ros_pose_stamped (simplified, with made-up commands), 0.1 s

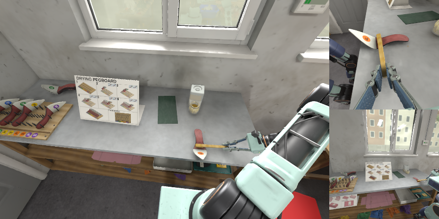R 383 -177 32, 8 78 -62, 98 5 18, 13. Base. Head 6 49. Camera -2 143 762, 66 7 -75, 10 -99 0
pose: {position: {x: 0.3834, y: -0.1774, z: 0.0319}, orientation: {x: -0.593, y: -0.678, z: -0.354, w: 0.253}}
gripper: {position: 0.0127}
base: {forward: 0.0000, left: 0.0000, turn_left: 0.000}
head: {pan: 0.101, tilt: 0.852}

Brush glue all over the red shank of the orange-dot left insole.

pose: {position: {x: 0.3837, y: -0.1890, z: 0.0330}, orientation: {x: -0.596, y: -0.677, z: -0.353, w: 0.249}}
gripper: {position: 0.0091}
head: {pan: 0.098, tilt: 0.850}
